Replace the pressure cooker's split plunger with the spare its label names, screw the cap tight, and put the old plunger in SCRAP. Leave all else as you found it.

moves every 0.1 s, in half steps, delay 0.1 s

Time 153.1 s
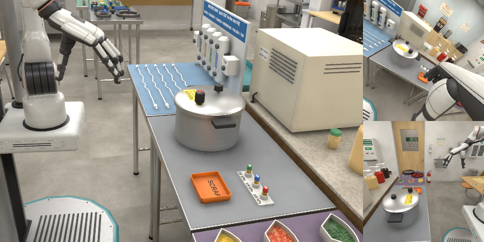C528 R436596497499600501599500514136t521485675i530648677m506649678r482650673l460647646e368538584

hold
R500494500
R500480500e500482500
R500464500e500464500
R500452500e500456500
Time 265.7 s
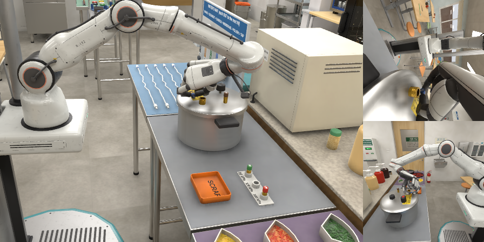C528 R515638566480572566403495476003t524548654i526581657m509563595r486559584l470558577e461558535

R498498500
hold
hold
R498494498493500497500
R498490500487498495500
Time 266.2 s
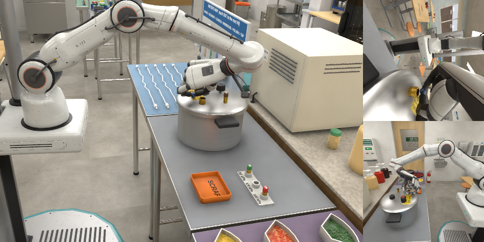C528 R515638566480573566403495476003t524548654i526581657m509563595r486559584l470558577e461558535

R497484503482498492500t500503499r500500501l500499501
R496484501479500490500m500500501
R498482498475500489500
R502482498473496489500
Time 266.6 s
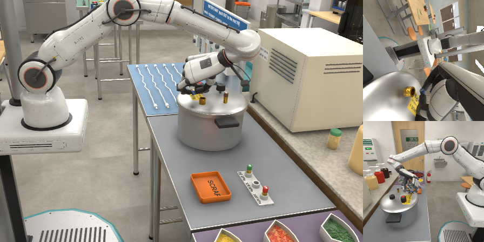C528 R515635566485584552403498475003t524548654i526581657m509563596r486559585l469557577e456552538

R505482495473490489500i501496499m500500499r500500499l501501499
R510482490473484487500i500497499
R513480485471478488500l501500500
R517482482471476488500i501497498
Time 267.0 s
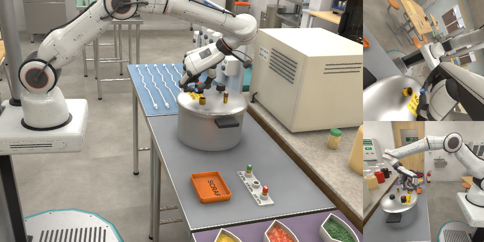C528 R518632562488594532407500464003t524548654i526581657m509563595r486559585l470557577e454550544

R517484484473472487500
R515484485475470487500l500500499
R510484488477470487500t500504499m500500499r499501499l500501499
R506486491479470486500i500496498m500500498r499501498l500501498
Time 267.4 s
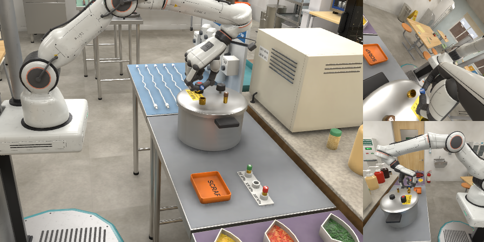C528 R522629559492599514415501447003t524548654i526581657m509563595r486559584l469557577e452549548

R503488493481474488500t501505498m500501496r500501497l500501497
R499490496485478489500t501506498i500495498r500501497l500501497
R499494496492488493500i501495498m500501497r500501497
R498496498
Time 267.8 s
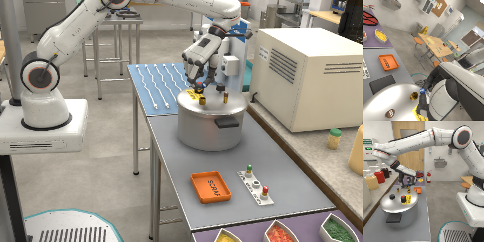C528 R523627557500600500427500432002t524549654i526581657m509564591r486560581l469559573e446544552

Rt501504498
R498498498500500500500t501503499i501497499
R498498498500498500500t500502499m500499503r500499502l501499502
R498498498500492500500i500497499m500499504r500499503l501499503
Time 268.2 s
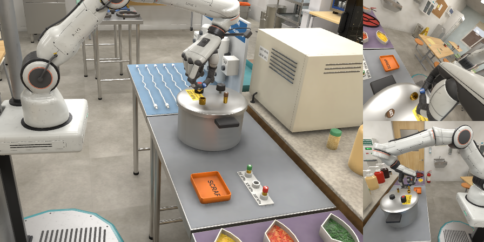C528 R523627557500600500427500431003t524549655i526581657m509564590r486560580l469559573e446544552

R498498498500486498500m500499505r500499504l501499503
R497498497500472498500l501499502
R497498497500456500500t501503499
R497498497500444500500l501500501
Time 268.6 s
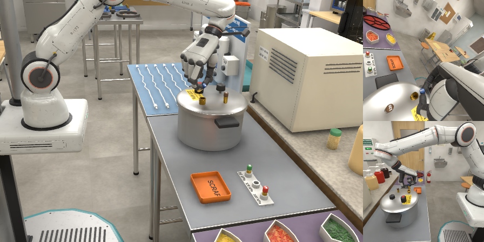C528 R523627556500600500444500417002t524548655i526581657m509562595r486559584l470557576e442540553

R497498497500438498500t501504499i501496498
R497496497500434498500m500500499r500500499l500501499
R499496496498434498500t501505498i501495497m500501497r500501498l500501498
R501496496498436498500m500501496r500501497l500501497
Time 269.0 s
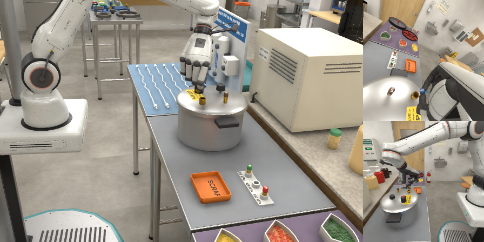C528 R523627556500600500489500401002t524549655i526581657m510563594r486559584l469558576e430532551

R499496496500434498500i501494497m500501496r499501497
R499496494500434498500t500506498r499501497l500501498
R501496494500434498500
R501496494500434498500m500500499
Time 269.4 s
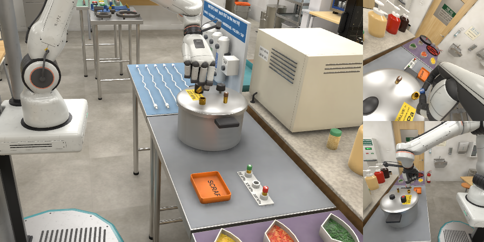C528 R523627555499600500533500406002t524549655i526581657m510564590r485561581l469559573e420527548

R501496494502434498500
R501496496501434496500
R501496496503436495500
R501496494507438494500
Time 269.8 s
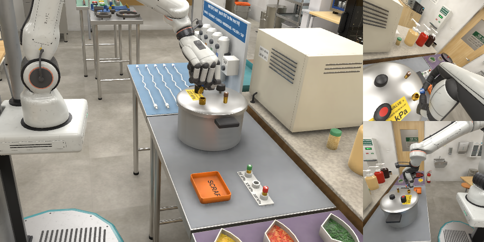C528 R524627555499600500575501434002t523549655i526581657m510564589r485561580l469559573e408522541

R501496494510442492500
R501496494512450491500
R501496494511460494500
R503496495509470496500
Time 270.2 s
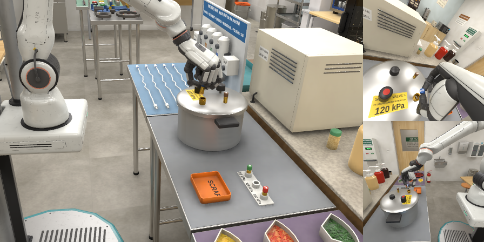C528 R525627555501600508596501473002t523549655i526581657m510564589r485561580l469559573e398520536

R501498496509476496500
R501498496509478496500
R501496496508480498500
R501496496508484500500
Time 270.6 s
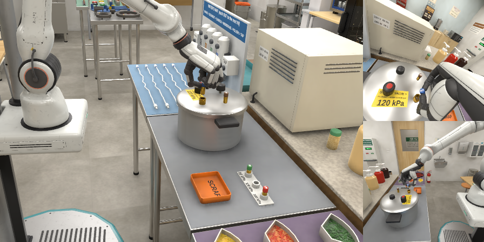C528 R525627555501599514600500490002t523549655i526581657m510564589r485561580l469559573e397520535

R500498498508484500500
R500500498510482498500
R501500496510482500500
R501500496512482499500
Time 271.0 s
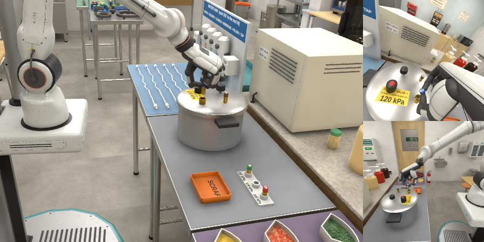C528 R525627555499598520600501504002t523549655i526581657m510564589r485561580l469559573e400520534

R500498498515480501500
R500500498517476503500
R502502498519472504500
R503504497526468505500
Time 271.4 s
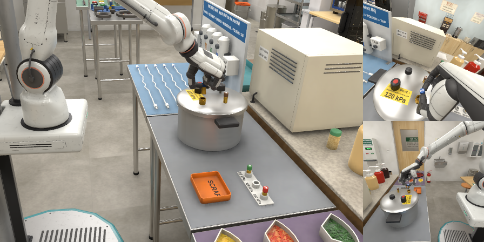C528 R525627555492595531598501521002t523549655i526581657m510564589r485561580l469559573e407521532

R503506497530462508500
R503508495533460513500
R501510496534462515500
R501510496532466518500
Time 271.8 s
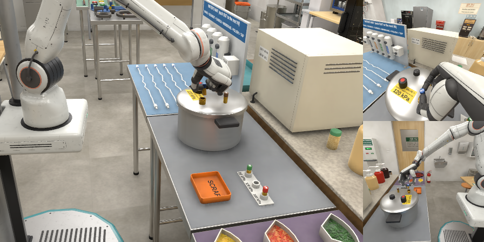C528 R525628556477586545589500545002t523549655i526581657m510564589r485561580l469559573e420526527

R500508498526472517500
R498506498519480514500
R498502500513490512500
hold
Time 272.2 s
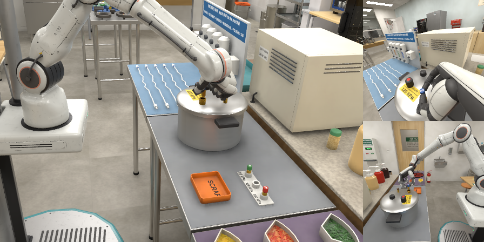C528 R525629556459574553579500561002t523549655i526581657m510564589r485561580l469559573e437536521

Rt502505498i501496499r500501499
Rt501503498i500498499m500500501r500501500
Ri500498499m500499503r500499502l501499502
Rm500499505r500498504l501498503
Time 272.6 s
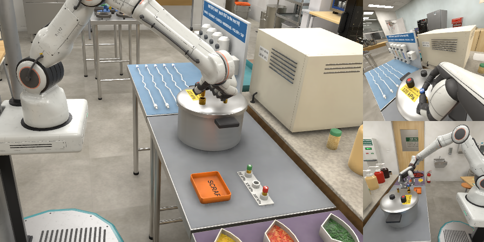C528 R525629556458572554579500561003t524549654i526581657m510564590r486561580l469559573e439537520

Rt501503499l501498503
Rm499500503r500499503l501499502
hold
R496498501500498500500
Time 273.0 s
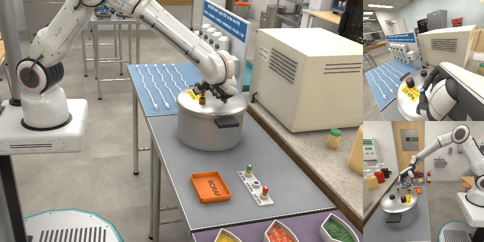C528 R525629556458572554579500561002t524549654i526582657m509563595r486559585l469557576e439537520

R497498503
hold
hold
hold
R498500500503500497500
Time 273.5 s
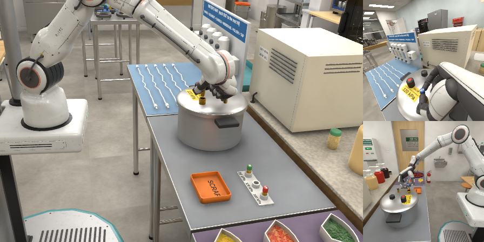C528 R525629556457572554579501562002t524549654i526582657m509563595r486559585l469557577e439537520

R498500500505500497500
R498502498505500497500
R498504498505500497500
R496504501506500499500
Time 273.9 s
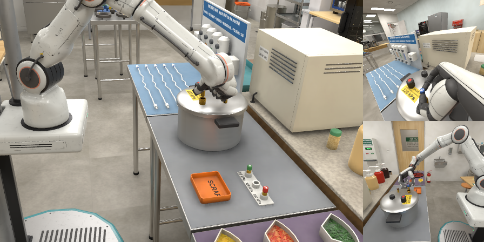C528 R525629556459571556578497562002t524549654i526582657m509563595r486559585l469557577e440538520

R496504501506500499500
R498502500
hold
hold
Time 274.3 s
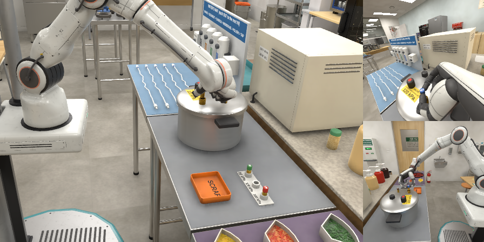C528 R525630556459570559578494562002t524549654i526582657m509563595r486559585l469557577e441539519

hold
R498500500
R498502498
R498504498
R498506500
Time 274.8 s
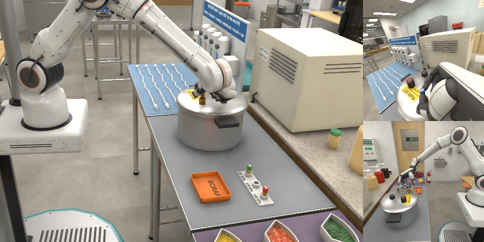C528 R524631556459570559578494562002t524549654i526582657m509563595r486559585l469557577e441539519

R498506500
R498504500
R498502500
hold
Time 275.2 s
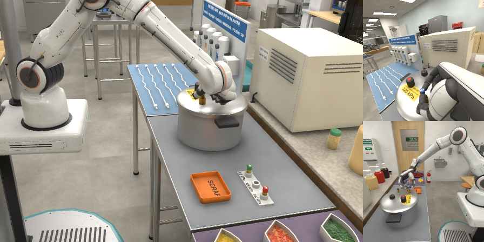C528 R525632556459570559578494562002t524549654i526582657m509563595r486559585l469557577e442539519

hold
hold
R498502498
R498508498t500502499i501496498m500500501l501500501
R498510500
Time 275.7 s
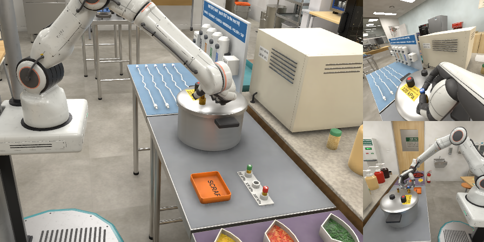C528 R525633556459570559578494562002t524549654i526582657m509563595r486559585l469557577e442540519

R498510500
R498508500
R498506500
R498502500
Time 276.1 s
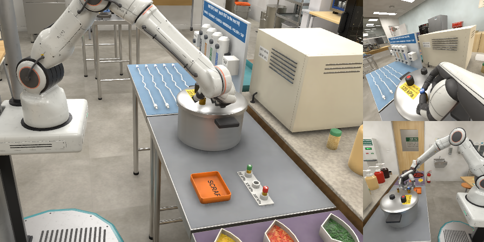C528 R525636556459570559578494562002t524548654i526581657m509562596r486559585l470557577e443540518

hold
hold
Rt500501500i500498500
R498500498t500500501i500499500
Rt500499500i500501500
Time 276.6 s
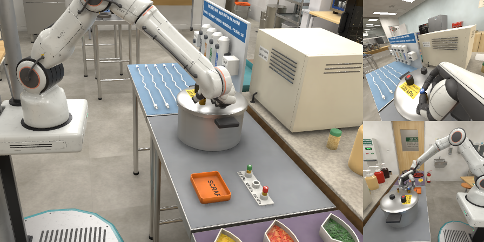C528 R525636556459570559578494562003t524548655i526582658m509562596r486559585l470557577e443540518

Rt500498499i500502499
Rt500497499i500502499
Rt500496500i500503500
R498498500t500491501i499509500m500500503r500500503l500500502
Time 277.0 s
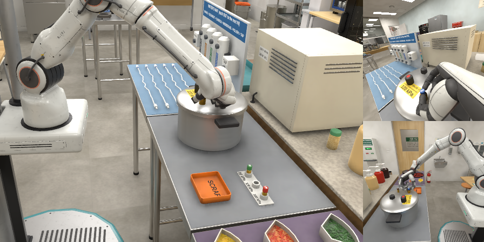C528 R525636556459570559578494562006t524546654i526584657m509563596r486559585l470557577e443540518

Rt499490499i498514500m500498505l501498504
Rt498484508i497517504m500499507l501498504
Rt495488510i497513508m500500506r500500503l501499504
Rt497494507i498508507m500501504r500500503
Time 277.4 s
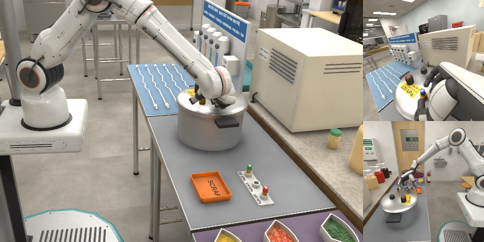C528 R525636556459570559578494562032t522529661i523603662m509561603r486559589l470555582e443540518

Rt498498502r500500503l500500502
Rt500500501m500500501r500499502l500500502
Rr500499502
Rt502499500
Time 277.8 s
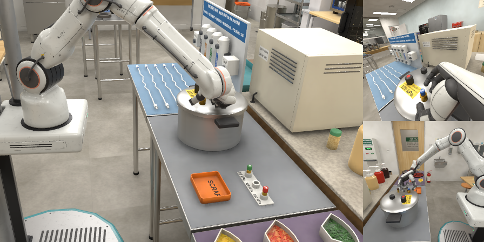C528 R525636556459570559578494562035t520528664i522606665m509562605r486558593l470555585e443540518

Rr500499501
R498496500
R498492500
R498488500
R498482500
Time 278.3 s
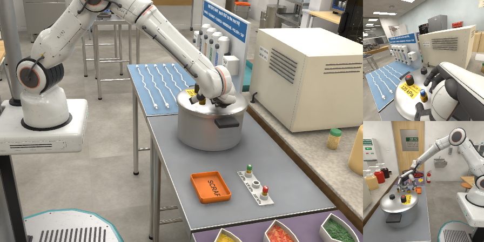C528 R525635556459570559578494562036t522527663i522606665m509562605r486557594l470555585e443540518

R498474500497500497500
R496468501492496493500
R496464501487492488500
R498462502480490482500
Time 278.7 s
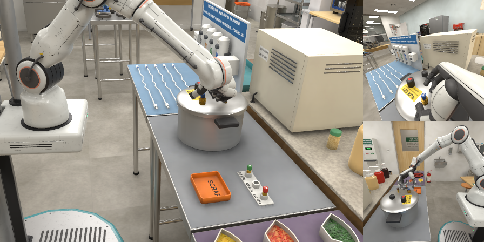C528 R525629556461575554576493564036t522527663i522606665m509562605r486557594l470555585e439537520

R497462505474486475500
R494462509469484470500
R492466510466482466500
R492470510464482467500
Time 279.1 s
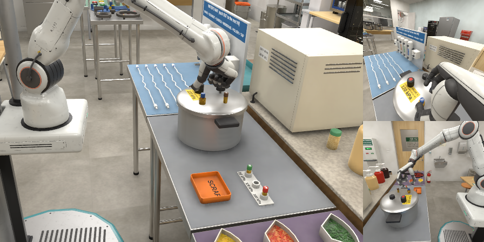C528 R525623556473590534568493573036t522527663i522606665m509562605r486557594l470555585e431531525

R492474512467482468500
R493476514469482470500
R490482512472486475500
R492486510479490480500
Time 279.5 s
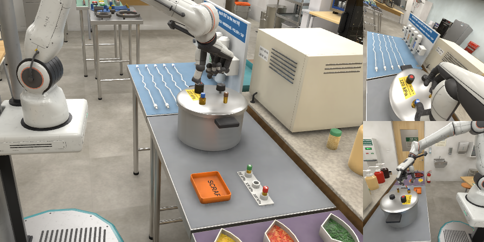C528 R525619558492599508557498582036t522527663i522606665m509562605r486557594l470555585e418525530

R495492505487494488500
R496496501495496495500
R498498500
hold
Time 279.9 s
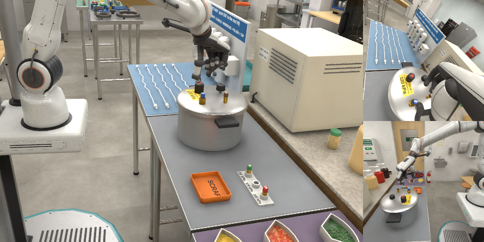C528 R524617558500600500553500585036t522527663i522606665m509562605r486557594l470555585e412523532

hold
Rt500499501i500502502m500500501
Rt501491507i501511509m499501516
Rt501478513i503527513m498516546
Rt500467511i508534509m499558566
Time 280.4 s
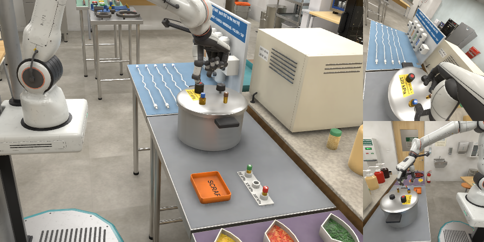C528 R524617558500600500553500585046t522521668i522615672m508561616r486557594l470555585e412523532

Rt494471504i509523503m501575552
Rt499481499i508513499m502560522
Ri505506499m502531502
Rm501516499
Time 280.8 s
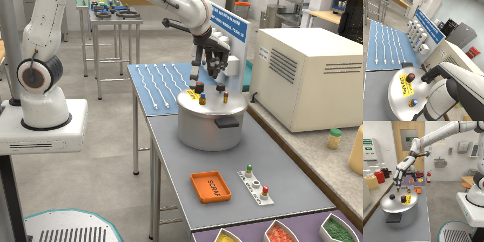C528 R524617558500600500553500585135t520486676i532647677m508637678r486557594l470555585e412523532

hold
hold
hold
hold
R498500509500488500500t500509501i500495500m500494500
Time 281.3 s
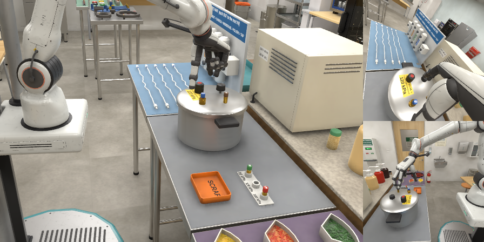C528 R524617558500600500553500585136t522485675i534648677m509649677r486557594l470555585e412523532

R495500517500478500500t500514501i500489500m500488500
R496502521500472500500t500514501i500490500m500487501
R497500523500470500500t499512500i500494498m500487500
R497500525500470500500t499512500i500493499m500488500
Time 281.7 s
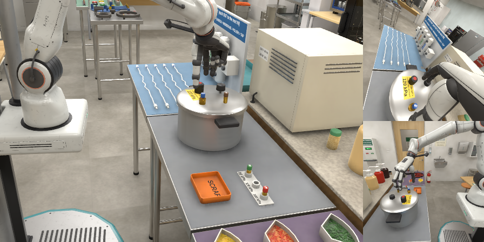C528 R524618563500600499535501594112t522501677i534635678m509634678r486557594l470555585e418524533

R497500523500470500500t500512500i500488500m500488500
R497502523500470500500t500512500i500487500m500488500
R497502523500470502500t500511500i500487500m500488500
R497502523500470502500t500499500i500499500m500499500
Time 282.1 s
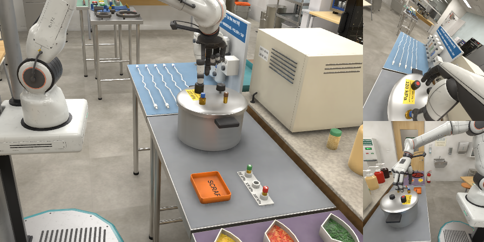C528 R524618568500600499515501599085t521515677i534622678m509620678r486557594l470555585e423526534

R497502523502470500500t501505500i500497500m500497500r500500499l501501498
R495502526502468500500t500499500i500497500m500498500r500500501l501500500
R497502523500470502500t500503500i500495500m500495500r500500501
R497504523500470502500t500502500i500499500m500499500r500500501l500500501
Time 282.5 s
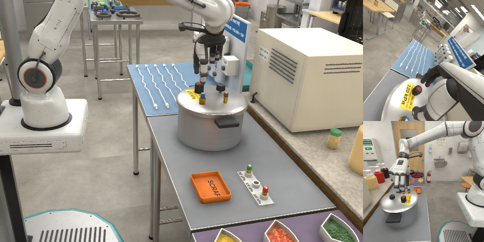C528 R523619573501600500490500600077t522518677i534616678m509616678r486557594l470555584e430530535

R497506523500470500500t500512499i500495500m500495499r500500497l500501498
R495510524500470500500t500501500i500498500m500499500r500500499l500501500
R495512524500472502500t500504500i500496500m500496500l500500499
R498520519500476502500t500495500i500501500m500501500r500500502l500500501
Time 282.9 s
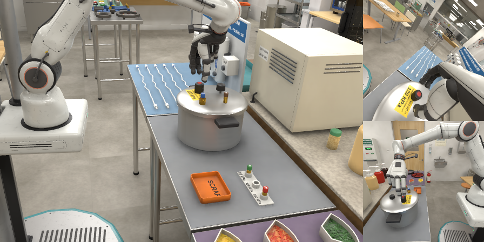C528 R523621579500600500465500594068t521523677i534613678m509612678r486557593l470556584e438535539

R499524515500480500500m500501500r500500501
R497518507500490500500i500501500
hold
R498498498500500500500
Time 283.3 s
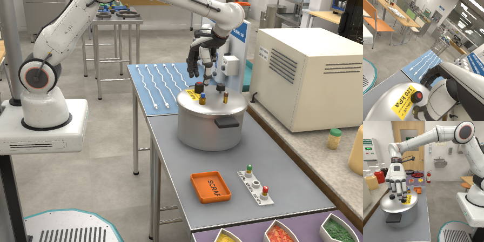C528 R523625581500600500457500590072t521520676i534613678m509613678r486557594l470556584e442538541

hold
hold
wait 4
R497498497
hold
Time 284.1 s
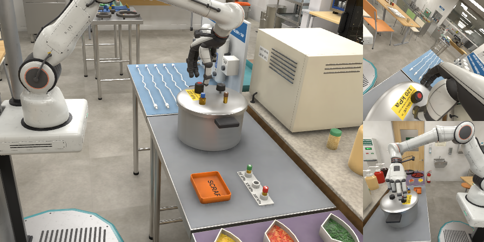C528 R523625581500600500457500590072t521520676i534613678m509613678r486557594l470556584e442538541

hold
hold
R498510498t500505500i500495500m500495500
R498524500
R498532500t500505500i500495500m500495500
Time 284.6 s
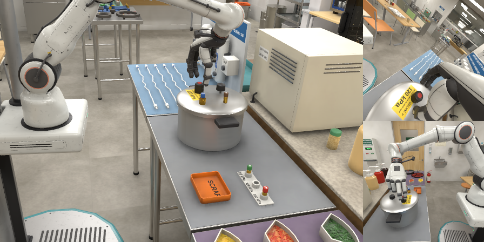C528 R523626581500600500457500590070t521521676i534612678m509612678r486557594l470556584e442538541

R498528498t500504500i500495500m500495500
R498522498t500504500i500495500
R498518498i500495500m500496500
Rt500504500i500495500m500496500
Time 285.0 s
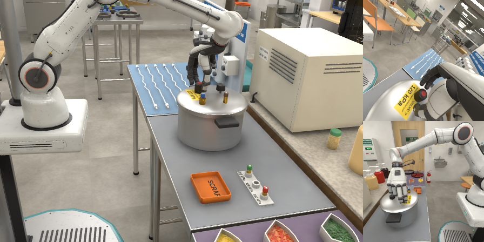C528 R523633581500600500457500590056t522527676i534604678m509604678r486557594l470556584e443539541

Ri500495500m500496500
Rt500504500i500495500m500496500
Rt500504500i500495500m500496500
Rt500504500i500495500m500496500
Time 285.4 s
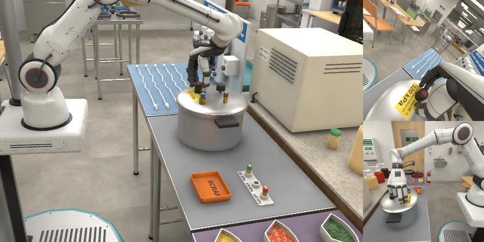C528 R522634581500600500457500590046t522531677i534598678m509599678r486557594l470556584e443539541

Rt500504500i500495500m500496500
Rt499504500i500495500m500496500
Rt499504500i500495500m500496500
Rt500504500i500495500m500496500
